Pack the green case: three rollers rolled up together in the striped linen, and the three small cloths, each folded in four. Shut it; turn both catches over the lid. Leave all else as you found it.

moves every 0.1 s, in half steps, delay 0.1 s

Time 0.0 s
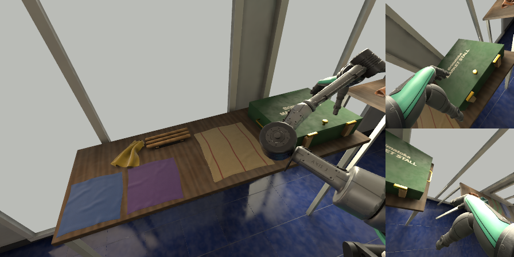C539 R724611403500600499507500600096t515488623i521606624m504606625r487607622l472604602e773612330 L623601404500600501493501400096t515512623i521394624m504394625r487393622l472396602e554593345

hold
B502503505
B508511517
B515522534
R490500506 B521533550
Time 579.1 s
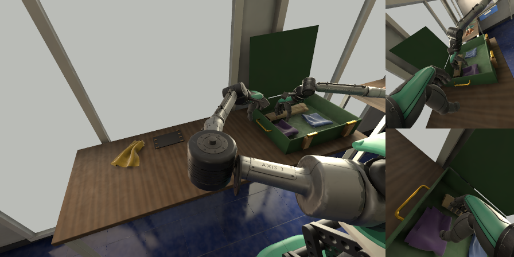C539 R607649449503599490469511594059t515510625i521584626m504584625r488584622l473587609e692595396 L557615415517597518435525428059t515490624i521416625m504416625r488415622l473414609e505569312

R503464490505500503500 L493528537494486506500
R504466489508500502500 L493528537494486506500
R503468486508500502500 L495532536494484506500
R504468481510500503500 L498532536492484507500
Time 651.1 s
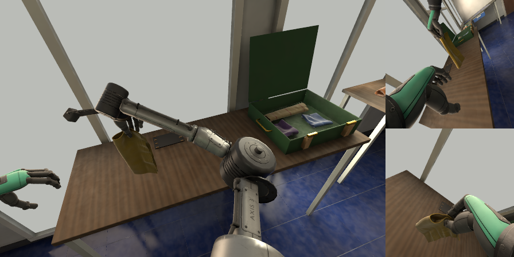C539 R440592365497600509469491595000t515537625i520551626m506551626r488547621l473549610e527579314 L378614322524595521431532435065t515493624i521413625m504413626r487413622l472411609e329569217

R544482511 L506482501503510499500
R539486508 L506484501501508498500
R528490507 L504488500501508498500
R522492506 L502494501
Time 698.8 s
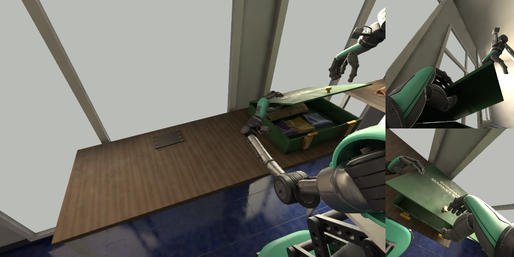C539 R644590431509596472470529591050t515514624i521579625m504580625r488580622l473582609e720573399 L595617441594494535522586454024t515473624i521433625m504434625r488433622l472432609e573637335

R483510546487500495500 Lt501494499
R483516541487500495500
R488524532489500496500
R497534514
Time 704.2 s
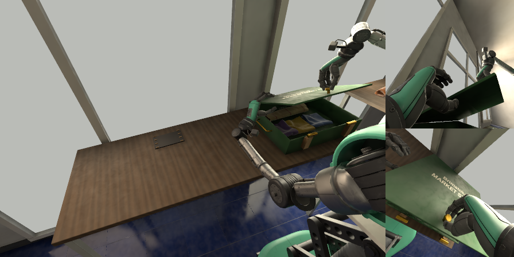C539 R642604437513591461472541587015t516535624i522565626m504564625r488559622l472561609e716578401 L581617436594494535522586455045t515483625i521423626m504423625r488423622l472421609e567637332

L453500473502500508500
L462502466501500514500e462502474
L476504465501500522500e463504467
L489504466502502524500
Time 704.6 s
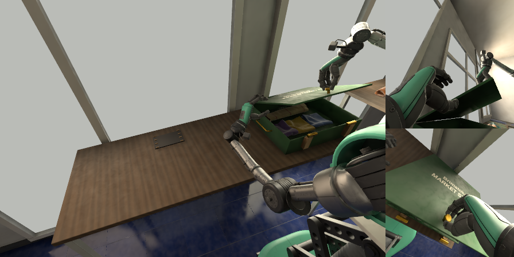C539 R642604437513591461472541587015t516535624i522565626m504564625r488559622l472561609e716578401 L573618430594502535514588456045t515483625i521423626m504423625r488423622l472421609e560637327

L497506468501502526500
L500504468501500526500
L500506468501500526500
L499506469501500526500
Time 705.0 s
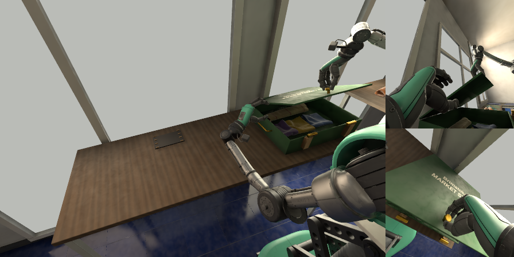C539 R642604437513591461472541587015t516535624i522565626m504564625r488559622l472561609e716578401 L573620424592519535498590456045t515483625i521423626m504423625r488423622l472421609e555638321

L501506470501500526500
L501504470501500526500
L502506469501502526500
L502504469501502526500
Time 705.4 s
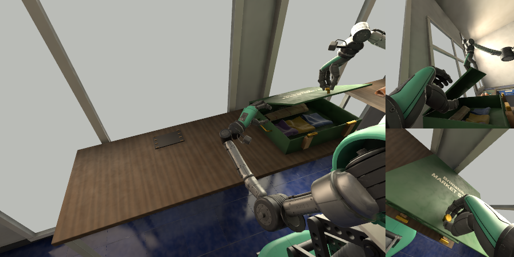C539 R642604437513591461472541587015t516535624i522565626m504564625r488559622l472561609e716578401 L572621419587533536484589457045t515483625i521423626m504423625r488423622l472421609e552638316

L502506469501502526500
L502504469503500527500
L502506469501500526500
L501506470501500526500
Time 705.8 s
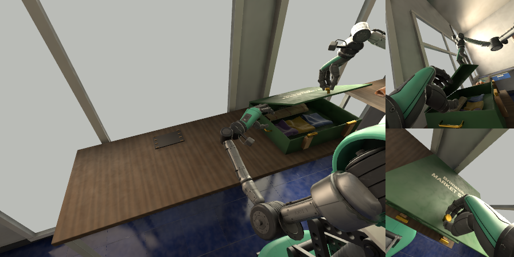C539 R642604437513591461472541587015t516535624i522565626m504564625r488559622l472561609e716578401 L573623412580549536467585458045t515483625i521423626m504423625r488423622l472421609e548637310

L501506470501500526500
L502506469501500526500
L502506469501502526500e473484466
L504506470501502526500
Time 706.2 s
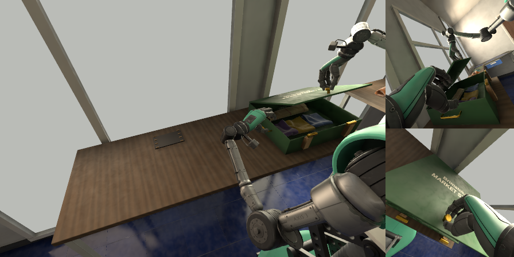C539 R642604437513591461472541587015t516535624i522565626m504564625r488559622l472561609e716578401 L572626405568564536451576459045t515483625i521423626m504423625r488423622l472421609e542635302

L502506473502502524500
L502506476500500521500
L501502482500500516500
L501502487500500512500
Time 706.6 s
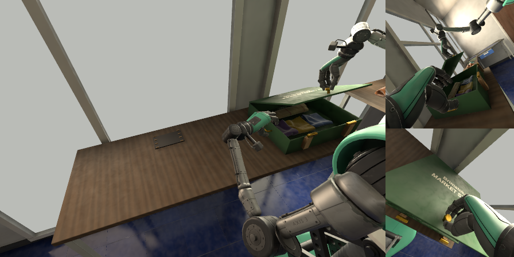C539 R642604437513591461472541587015t516535624i522565626m504564625r488559622l472561609e716578401 L573627401558573537440568459045t515483625i521423626m504423625r488423622l472421609e539632297

hold
hold
hold
R501502498502500501500
R501508494503500502500
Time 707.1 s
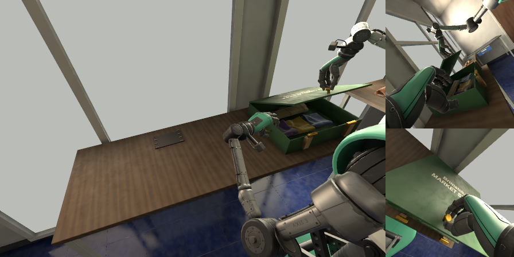C539 R642604437513591461472541587015t516535624i522565626m504564625r488559622l472561609e717578401 L572627400556574537438567459045t515483625i521423626m504423625r488423622l472421609e538632296

R503514490505500503500
R504518489508498502500
R505520487508500502500
R504520489508500502500
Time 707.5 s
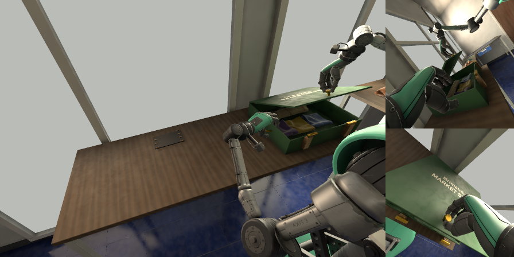C539 R643606435512593465471537588015t516535624i522565626m504563625r488559622l472561609e719579400 L572627400556574537438567459045t515483625i521423626m504423625r488423622l472421609e538632296

R504522489508500502500t501514495i499490496m500495498
R504522489510500503500
R504522489510500503500t502517494i499489496
R504522489508500502500t501515495i499491497
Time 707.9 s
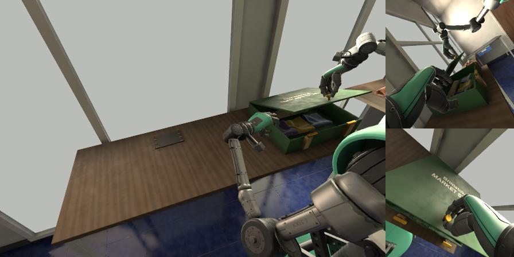C539 R643611433510595470470531590014t516534624i522564625m504563625r488559622l472561609e723581397 L572627400556574537438567459045t515483625i521423626m504423625r488423622l472421609e538632296

R503522490508500502500t502517494i499490497
R503522490508500502500t501515495i499491497
R503522490510500503500t501514496i499492498m500497499
R503522490510500503500t501516495i499490498m500496499
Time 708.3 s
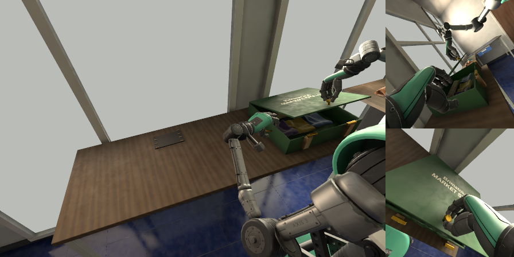C539 R644616431508597477470525592014t516534624i521564625m504563625r488559622l472561609e728583394 L572627400556574537438567459045t515483625i521423626m504423625r488423622l472421609e538632296

R505522491508500502500t501514496i499492498m500497499
R504522493508500502500t502516494i499491497m500496498
R504524493508500502500t502518493i499489496m501495498
R504524493510500503500t502519492e520502486
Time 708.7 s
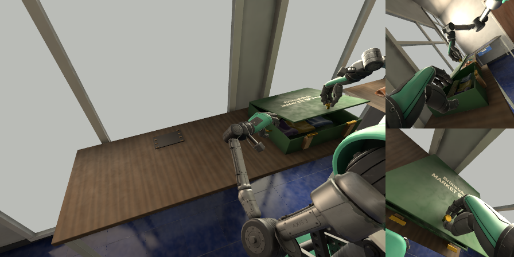C539 R645621429506598483469519593014t516534624i521564625m504562625r488559622l472561609e732585391 L572627400556574537438567459045t515483625i521423626m504423625r488423622l472421609e538632296

R504524493509500505500t502519493e517500487
R503522495508500502500e516502488
R503524495508502502500
R503522495510502503500
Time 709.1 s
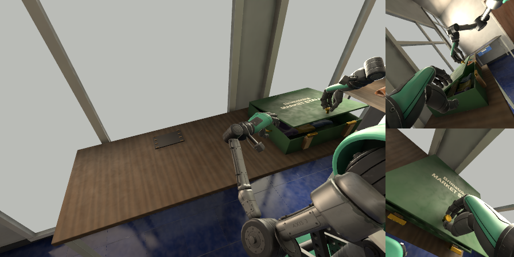C539 R645626427504599488469513594014t516534624i521564625m504562625r488559622l472561609e734585390 L572627400556574537438567459045t515483625i521423626m504423625r488423622l472421609e538632296

R503524495510500503500
R502524497508500502500
R502524497508500502500
R502524497510500503500
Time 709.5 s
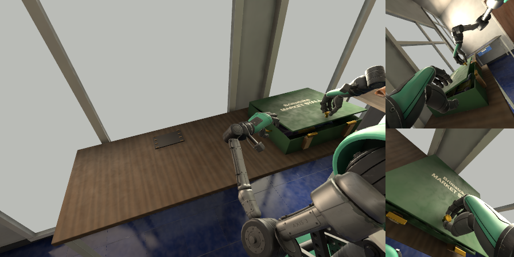C539 R646631426502600494469506595014t516534624i521564625m504562625r488559622l472561609e737587387 L572627400556574537438567459045t515483625i521423626m504423625r488423622l472421609e538632296

R504524498510500503500
R503526499508500502500
R503524499508500502500
R503524499510502503500
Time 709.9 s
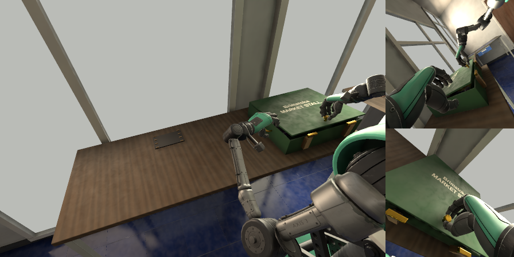C539 R646636425500600500468500595014t516534624i521564625m504562625r488559622l472561609e739589384 L572627400556574537438567459045t515483625i521423626m504423625r488423622l472421609e538632296

R503522499510502503500
R500518500508500502500
R502514501
R501510503503500502500
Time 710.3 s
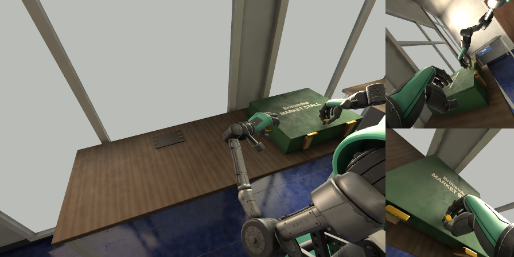C539 R646641424498600505468494595014t516534624i521564625m504562625r488559622l472561609e740590383 L572627400556574537438567459045t515483625i521423626m504423625r488423622l472421609e538632296

L500500500
hold
hold
hold
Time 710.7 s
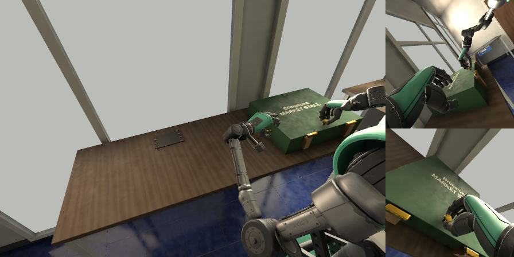C539 R646641424497600507468493595015t516533624i521564625m504562625r488559622l472561609e740590383 L573627400556574537438567459045t515483625i521423626m504423625r488423622l472421609e538632296

Rt500510497i500495499m500498499
Rt500501500i500500501m500499500
Rt500499500i500501500m500501500r500501500l500501500
Rt500499500i500502500m500502500r500502500l500502500
Rt500499499i500502499m500503500r500503500l500503500
Rt500499500i500503500m500503500r500504500l500504500
Rt500490499i500509500m500508500r500512500l500512500
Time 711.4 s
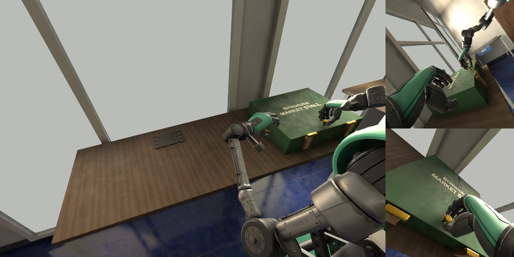C539 R646641424497600506469493595020t516530624i521566625m504564625r488561622l472563609e740590383 L572627400556574537438567459045t515483625i521423626m504423625r488423622l472421609e538632296

Rt499486499i500510500m500510500r500513500l499514500
Rt499488500i500507500l501511500
Rt499496500i500501500
Rl501501500
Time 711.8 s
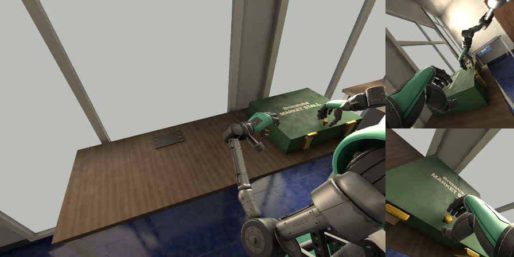C539 R646642425498600506469493595043t515517624i521576625m504575625r488575622l472578609e740590383 L572627400556574537438567459045t515483625i521423626m504423625r488423622l472421609e538632296

Rt500502500i500499500
R501498498
hold
R501496498
hold
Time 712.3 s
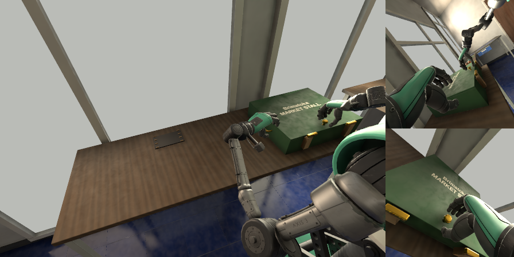C539 R646641424498600506469493595041t515518624i521575625m504575625r488575622l473578609e740590382 L572627400556574537438567459045t515483625i521423626m504423625r488423622l472421609e538632296

R500496500
hold
hold
hold
R501490498
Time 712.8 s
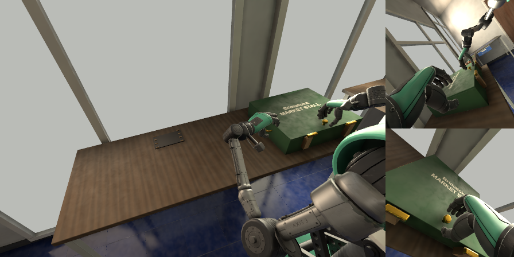C539 R646641424498600506469493595041t515518624i521575625m504575625r488575622l473578609e740590383 L572627400556574537438567459045t515483625i521423626m504423625r488423622l472421609e538632296

R499480497
R499468497
R497462494500496500500
R492464486500488500500
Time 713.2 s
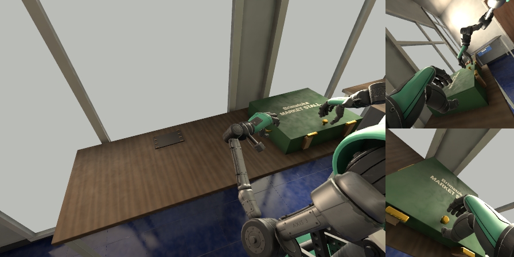C539 R646637424497600507468493595041t515518624i521575625m504575625r488575622l473578609e740589383 L572627400556574537438567459045t515483625i521423626m504423625r488423622l472421609e538632296

R483474477500478500500
R477486471500472500500
R477496468498468499500
R477502468498468499500
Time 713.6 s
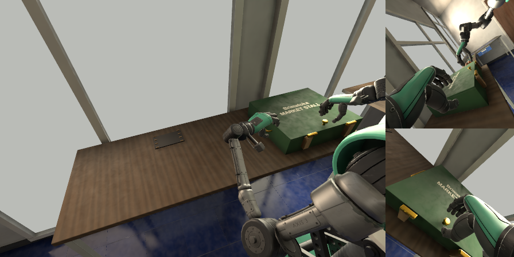C539 R642632418497600506452493587041t515518624i521575625m504575625r488575622l473578609e741587382 L572627400556574537438567459045t515483625i521423626m504423625r488423622l472421609e538632296

R477504468500468500500
R476504465500468500500e502494501
R477504468500468500500
R477502468500468500500
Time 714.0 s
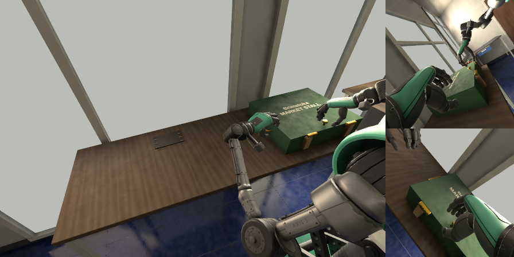C539 R638633413496600505436494576041t515518624i521575625m504575625r488575622l473578609e741587382 L573628400556574537438567459045t515483625i521423626m504423625r488423622l472421609e538632296

R477502468498468499500
R475502467498468499500
R477504468500470500500
R478502469500472500500
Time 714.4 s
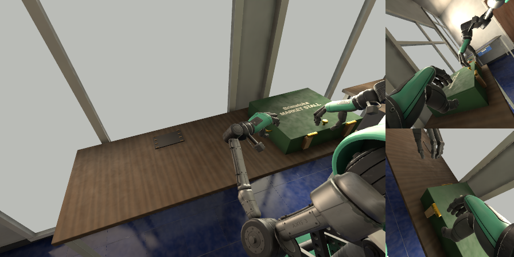C539 R633634405496600504419494558041t515518624i521575625m504575625r488575622l473578609e740587384 L572627400556574537438567459045t515483625i521423626m504423625r488423622l472421609e538632296

R483502474498476499500
R486500480497480501500
R489502487499486502500
hold
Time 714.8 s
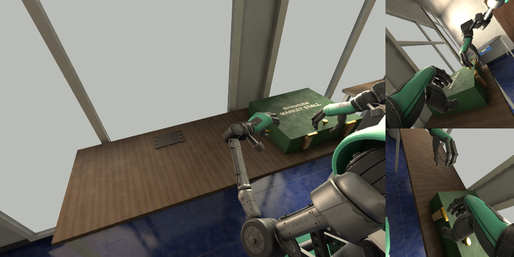C539 R630634401495600502412495547041t515518624i521575625m504575625r488575622l473578609e739588384 L572627400556574537438567459045t515483625i521423626m504423625r488423622l472421609e538632296

R499500497500498500500
hold
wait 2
Rt505502501i500504501m500501501
Rt528515499i501521499m500513503r499505500l500501500
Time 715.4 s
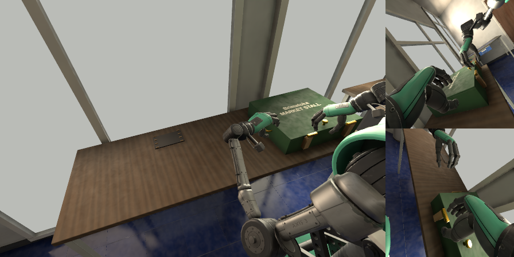C539 R629634401495600502411495545041t515519624i521575625m504575625r488575622l473578609e739588385 L572627400556574537438567459045t515483625i521423626m504423625r488423622l472421609e538632296

Rt548536487i503542492m500539501r498524500l497508499
Rt547555469i505557475m500559489r497544494l493522494
Rt520563457m500559476r496555480l490535483
Rt493552462i502520486m500536478r497542478l491534478
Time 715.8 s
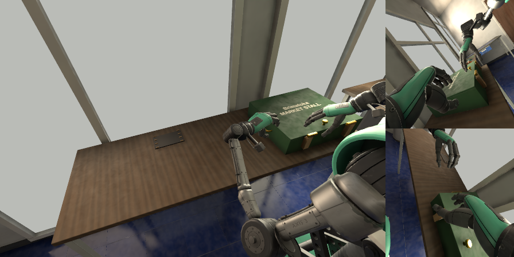C539 R629634401495600502411495545050t570563604i525628611m504627622r485611620l467594606e739588385 L572627400556574537438567459045t515483625i521423626m504423625r488423622l472421609e538632296

Rt485529479i501509491r499518488l495521484
Rt491509495i499501499m500502497l498508493
Rt497493507i494479516m500478515r500493505l500499500
Rt494479513i490446529m500431519r502454517l502479514
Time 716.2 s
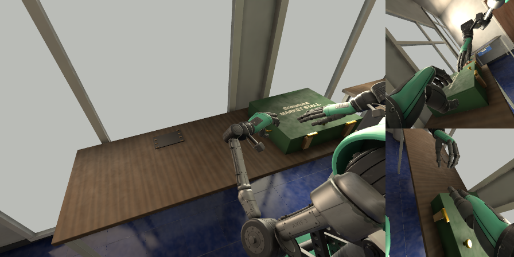C539 R629634401495600502411495545028t560601576i526640601m504649606r483639604l460622587e739588385 L572627400556574537438567459045t515483625i521423626m504423625r488423622l472421609e538632296

Rt483466511i493419521m501403486r505413497l510438511
Rt470457500i498430506m502423457r506415460l516424482
Rt472464493i501460497m501465457r505453447l512446461
Rt482478493i500488497m501493480l509481463
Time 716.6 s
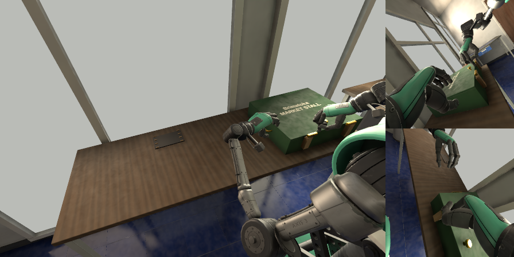C539 R630634401495600502411495545000t531555585i517551626m505545583r490541577l475541577e739588384 L572627400556574537438567459045t515483625i521423626m504423625r488423622l472421609e538632296

Rt491490496i500497499m501498493
Rt497498498i500495498m501500495
Rt498497499i500499500m500500496l501500498
hold
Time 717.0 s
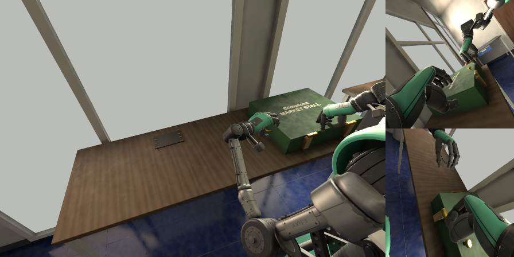C539 R629634401495600502411495545000t522546581i517547624m506544575r490540566l477538560e739588384 L572627400556574537438567459045t515483625i521423626m504423625r488423622l472421609e538632296

Ri500500501
hold
hold
R499504502
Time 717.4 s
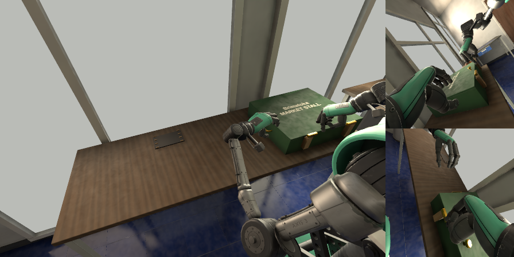C539 R629634401495600502411495545000t521544581i517547624m506543574r490540566l478538560e739588385 L572627400556574537438567459045t515483625i521423626m504423625r488423622l472421609e538632296

R499510502
R498518503
R498522503
R498524503
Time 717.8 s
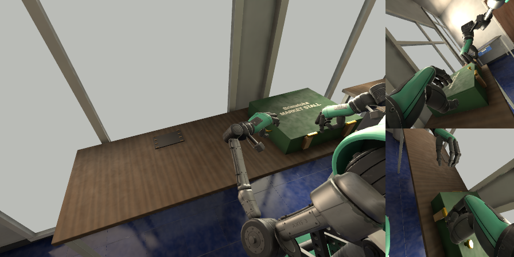C539 R629637401495600502411495545000t521544581i517548624m506543574r490540566l478538560e739589385 L572627400556574537438567459045t515483625i521423626m504423625r488423622l472421609e538632296

R498524503
R498522503
R499520502
R499514502
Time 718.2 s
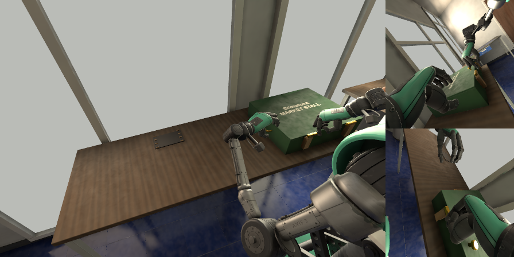C539 R629642402495600502411495545000t521544581i517548624m506543574r490540566l478538560e738591385 L572627400556574537438567459045t515483625i521423626m504423625r488423622l472421609e538632296

R499510502
hold
hold
hold
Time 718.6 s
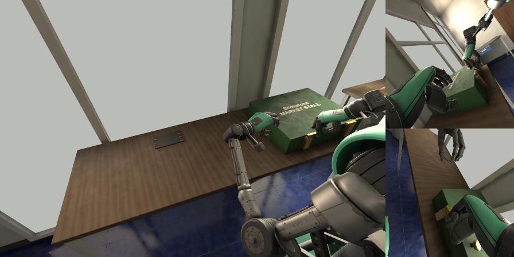C539 R629643402495600502411495545000t521544581i517548624m506543574r490540566l478538560e738592385 L572627400556574537438567459045t515483625i521423626m504423625r488423622l472421609e538632296

R499500502
R500500504
R498500508
R498498512
R497498514
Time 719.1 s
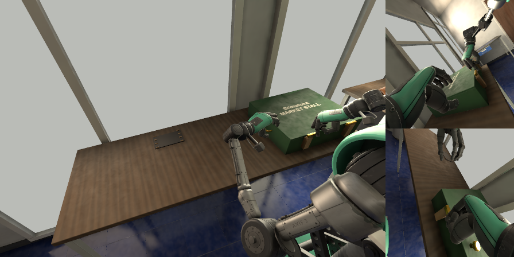C539 R628643404495600502411495545000t521544581i517547624m506543574r490540566l478538560e737592385 L572627400556574537438567459045t515483625i521423626m504423625r488423622l472421609e538632296

R498498515i499504502
R499498513i499504502
R498500515i499503501
R497500514i500499500
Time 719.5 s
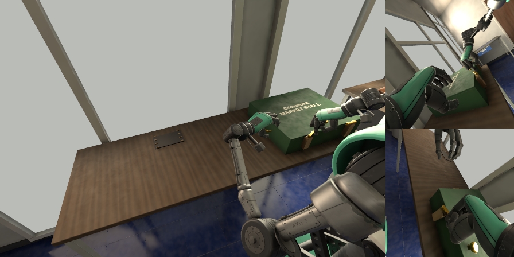C539 R628643406495600502411495545000t521544581i517549625m506543574r490540566l478538560e737592385 L573627400556574537438567459045t515483625i521423626m504423625r488423622l472421609e538632296

R495498513
R495498513
R493498512
R491500511
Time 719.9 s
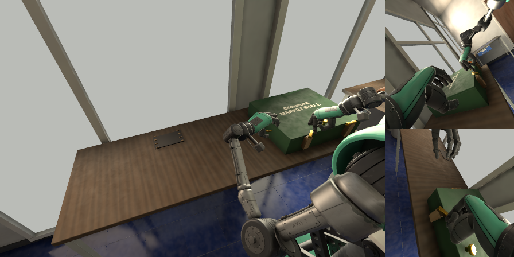C539 R627643409495600502411495545000t521544581i518546624m506543574r490540566l478538560e736592387 L573627400556574537438567459045t515483625i521423626m504423625r488423622l472421609e538632296

R490500510e491496508
R490500510i499503501
R489498507
R487500506i499504501
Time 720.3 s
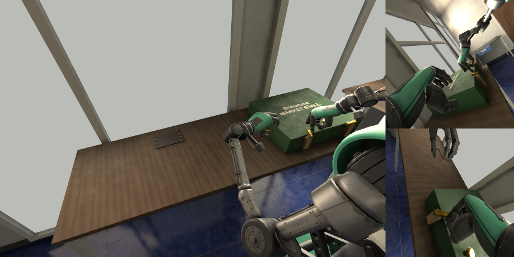C539 R625643411495600502411495545000t521544581i517546624m506543574r490540566l478538560e734591388 L572627400556574537438567459045t515483625i521423626m504423625r488423622l472421609e538632296

R487500506
R490500506
R489500503
R492500502i500501501
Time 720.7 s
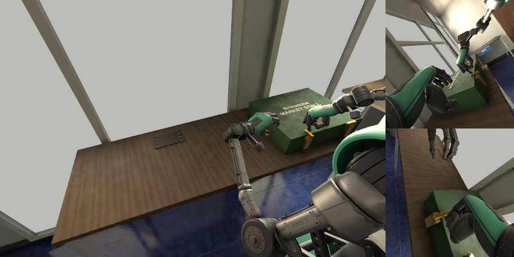C539 R623643412495600502411495545000t521544581i517547624m506543574r490540566l478538560e732592390 L573627400556574537438567459045t515483625i521423626m504423625r488423622l472421609e538632296

R493500500
hold
Ri499503501
Ri499504501
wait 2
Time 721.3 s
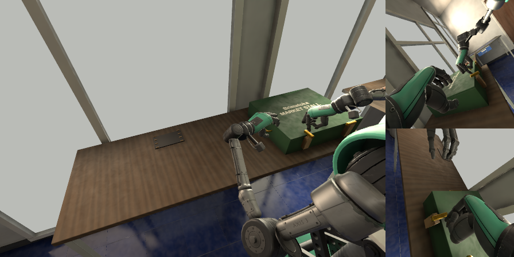C539 R622643413495600503411495545000t521544581i518545623m506543574r490540566l478538560e731593390 L573627400556574537438567459045t515483625i521423626m504423625r488423622l472421609e538632296

R506492497i499505502
R516484496
R526468494i499504501
R532460493i500499500
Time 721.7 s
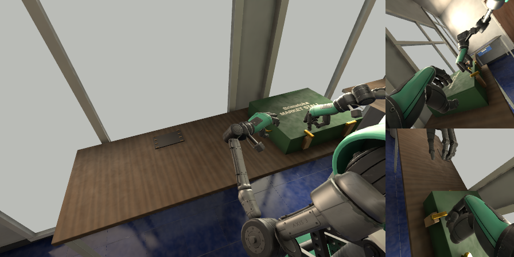C539 R625640412495600503411494545000t521544581i517549625m506543574r490540566l478538560e734591388 L572628400556574537438567459045t515483625i521423626m504423625r488423622l472421609e538632296

R540462495i500498499
R548474497
R555484501i500499500
R558492503i500498500
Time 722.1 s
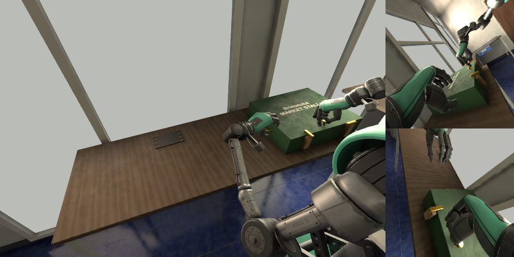C539 R634634411495600503411494545000t521544581i517548624m506543574r490540566l478538560e742586382 L572627400556574537438567459045t515483625i521423626m504423625r488423622l472421609e538632296

R558498503i500499500
R560498504i500501500
R558496503
R558496503
